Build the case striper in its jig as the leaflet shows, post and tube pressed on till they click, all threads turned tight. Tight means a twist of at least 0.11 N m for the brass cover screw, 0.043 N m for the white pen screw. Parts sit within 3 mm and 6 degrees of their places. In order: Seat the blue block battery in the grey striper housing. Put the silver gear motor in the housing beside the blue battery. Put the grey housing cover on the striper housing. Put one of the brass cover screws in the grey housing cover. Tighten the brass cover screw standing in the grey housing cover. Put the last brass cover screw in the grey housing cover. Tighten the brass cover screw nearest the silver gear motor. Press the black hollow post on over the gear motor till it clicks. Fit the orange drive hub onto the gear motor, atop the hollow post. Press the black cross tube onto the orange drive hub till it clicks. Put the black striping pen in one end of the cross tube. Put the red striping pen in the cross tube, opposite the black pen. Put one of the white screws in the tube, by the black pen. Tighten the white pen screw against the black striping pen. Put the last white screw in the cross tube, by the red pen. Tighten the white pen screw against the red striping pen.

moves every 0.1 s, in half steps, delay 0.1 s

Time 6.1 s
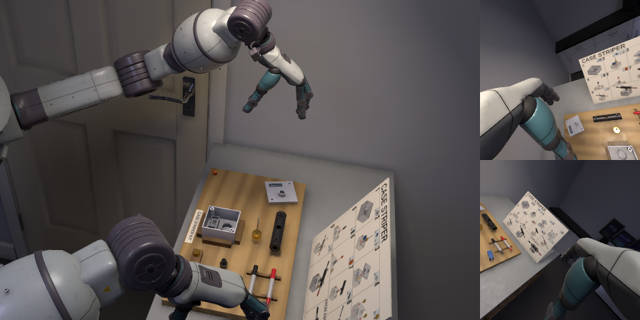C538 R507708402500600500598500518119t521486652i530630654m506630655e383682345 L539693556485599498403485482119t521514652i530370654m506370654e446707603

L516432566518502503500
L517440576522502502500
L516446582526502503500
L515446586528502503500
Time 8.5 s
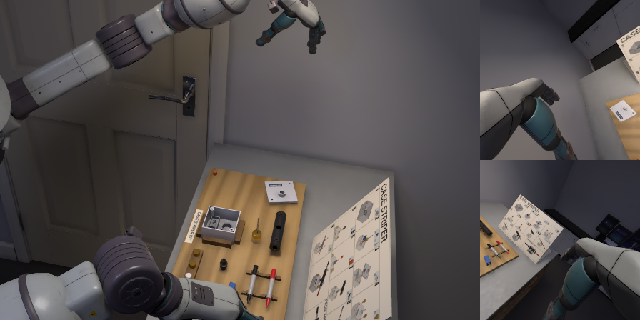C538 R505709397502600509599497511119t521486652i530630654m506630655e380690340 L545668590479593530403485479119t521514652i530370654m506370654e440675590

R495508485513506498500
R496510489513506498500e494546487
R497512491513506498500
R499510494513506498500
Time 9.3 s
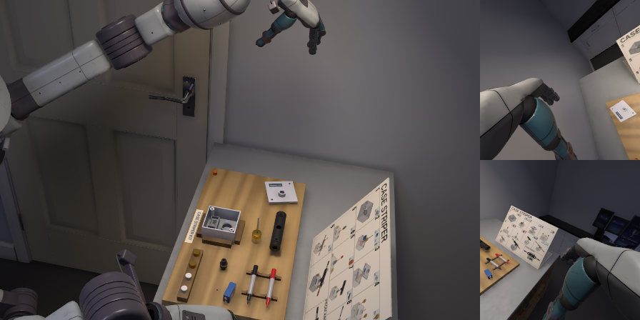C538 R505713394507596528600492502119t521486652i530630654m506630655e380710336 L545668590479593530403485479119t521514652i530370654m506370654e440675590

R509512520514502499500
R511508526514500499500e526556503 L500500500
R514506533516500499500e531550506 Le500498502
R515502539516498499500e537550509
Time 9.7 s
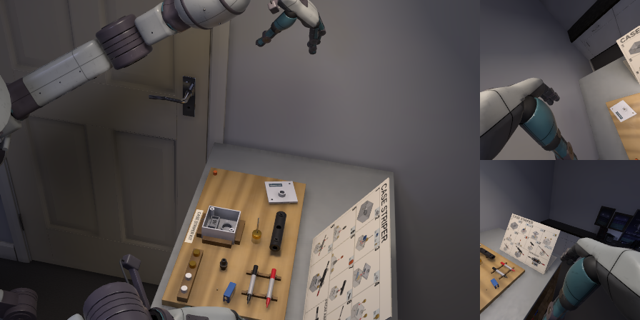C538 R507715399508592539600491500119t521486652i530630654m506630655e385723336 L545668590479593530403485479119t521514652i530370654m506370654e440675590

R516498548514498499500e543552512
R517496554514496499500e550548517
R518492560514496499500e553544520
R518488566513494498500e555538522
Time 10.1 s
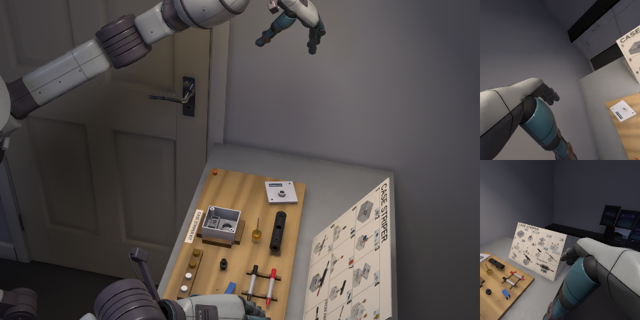C538 R510714409508587549600490501119t521486652i530630654m506630655e393733338 L545668590479593530403485479119t521514652i530370654m506370654e440675590

R515482572513494496500e557530524
R515476576511494496500e562526529
R512472579511492498500e563524532
R511468583509492497500e565516534
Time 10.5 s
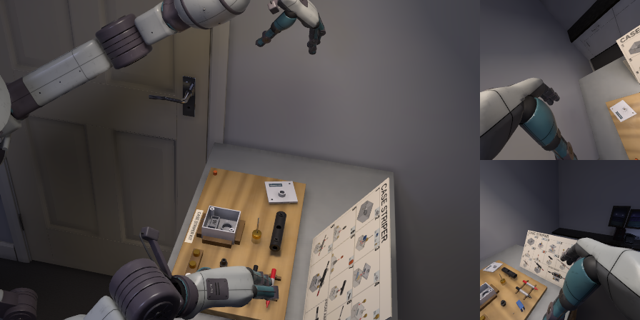C538 R513710425507583556599488504119t521486652i530630654m506630655e405740343 L545668590479593530403485479119t521514652i530370654m506370654e440675590

R509468585507492497500e565508536
R509494585499496504500e564504538
R507532583489500514500e564498540
R506558578482506519500e562494542
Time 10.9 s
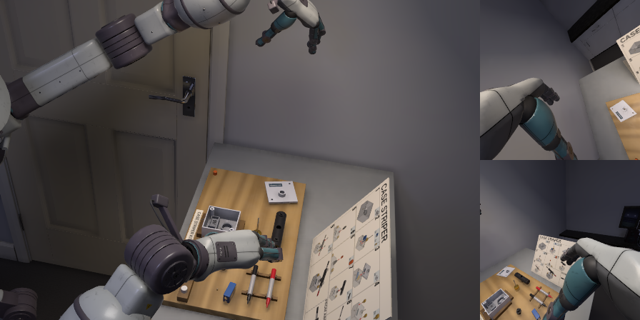C538 R515707442504582558599490508119t521486652i530630654m506630655e419742351 L545668590479593530403485479119t521514652i530370654m506370654e440675590

R505558572478508518500e558488541
R502550567477508516500e556482541
R499542563475510514500e555476543
R498536558475512512500e550474540
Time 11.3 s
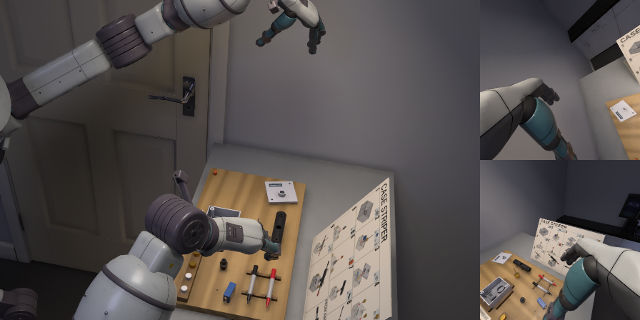C538 R516719456495589545600504503119t521486652i530630654m506630655e431740360 L545668590479593530403485479119t521514652i530370654m506370654e440675590

R496530554476512508500e547472541
R495528548475512506500e545472541
R494522544475512504500e542470540
R495516538477512502500e536468537
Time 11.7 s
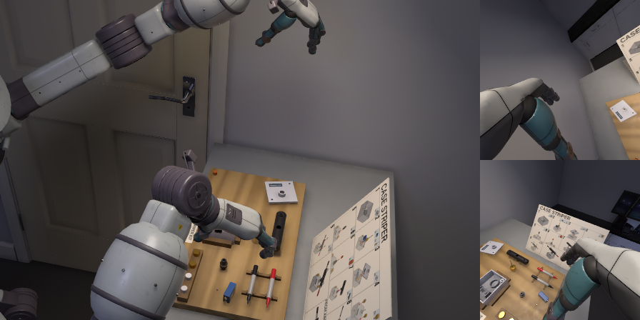C538 R515725466493595529599510493119t521486652i530630654m506630655e441734368 L545668590479593530403485479119t521514652i530370654m506370654e440675590

R494510533480510500500e532470534
R493510529480510498500e529470532
R495506526480510496500e525470529
R496502522482510497500e522472526
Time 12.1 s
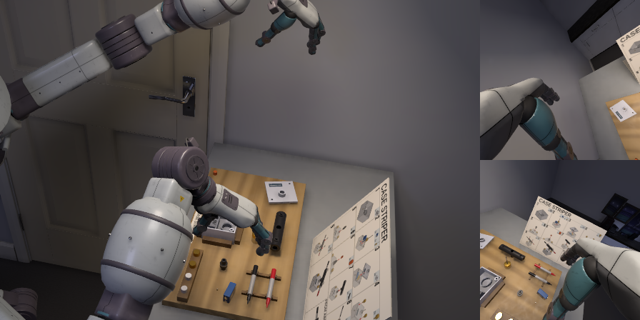C538 R514728472494599515598508484119t521486652i530630654m506630655e448728375 L545668590479593530403485479119t521514652i530370654m506370654e440675590

R495502517484510497500e520476526
R495502515487510496500e516476523
R496502511489508496500e511478516
R498498510491506496500e510480514
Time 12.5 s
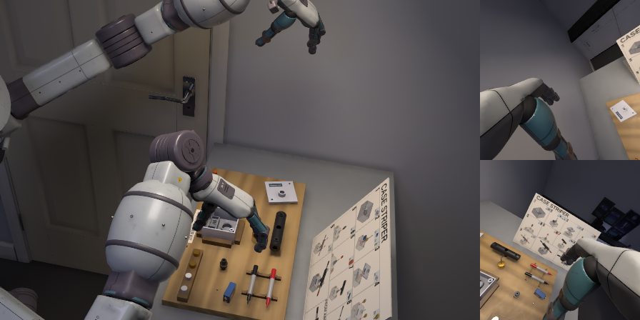C538 R513728475498600505597503476119t521486652i530630654m506630655e452723381 L545668590479593530403485479119t521514652i530370654m506370654e440675590

R497500508492504497500e506486509
R499498506494504497500
hold
hold
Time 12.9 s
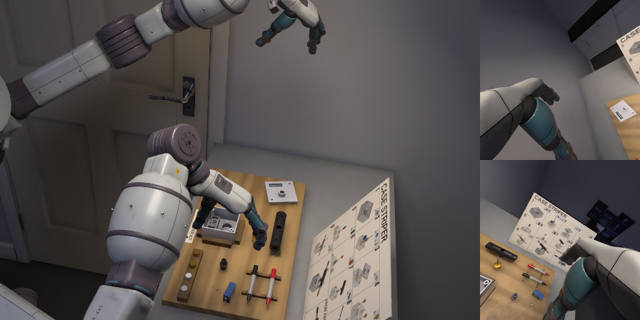C538 R513728476500600500596500473119t521486652i530630654m506630655e454719383 L545668590479593530403485479119t521514652i530370654m506370654e440675590

R500500500
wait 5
Ri502500500m501500500
Ri503500500m502500500
Ri503500500m503500500
hold
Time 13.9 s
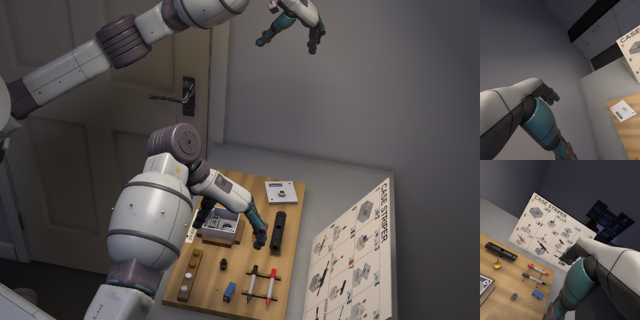C538 R513728476500600500596500473119t521486652i532629654m507630655e454719383 L545668590479593530403485479119t521514652i530370654m506370654e440675590

hold
hold
hold
R500516498500502500500t500501500i500496501m500498500e493490493
R502532498t500505501i500492501m500495500e487484483
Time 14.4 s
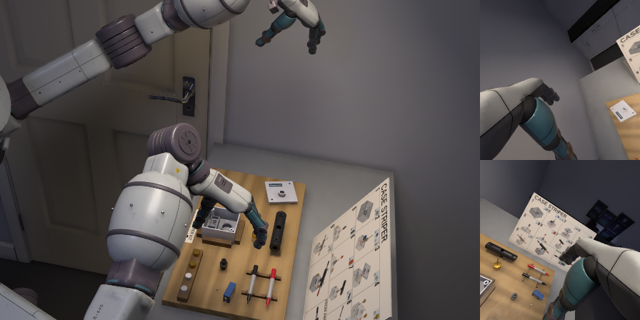C538 R513728476500600500596500473119t521486652i533629654m509630655e454719383 L545668590479593530403485479119t521514652i530370654m506370654e440675590

R505542497500504500500t500508501i500490500m500492500e485484481
R505546495t500510501i500490500m500490500e485488481
R507548495500504500500t500510500i500490500m500489500e489500484
R505554495500504500500t500510500i500490500m500489500e495514493
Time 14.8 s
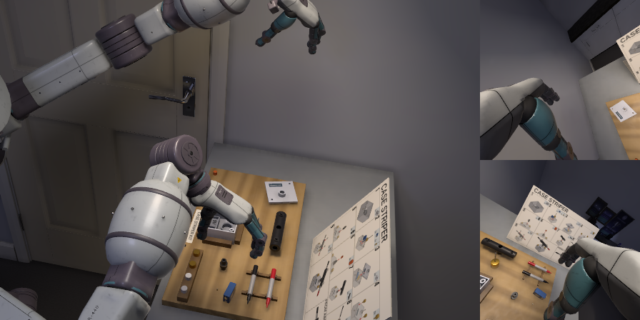C538 R513737476500600500596500471101t522497653i533616655m509620654e451716380 L545668590479593530403485479119t521514652i530370654m506370654e440675590

R505556495500504500500t500510500i500490500m500490500e496522491
R505556495500504500500t500510500i501490500m500490500e496524491
R507554495500504500500t500511500i501490500m500489500e497524493
R507556495500504500500t500511500i500489500m500489500e497526493
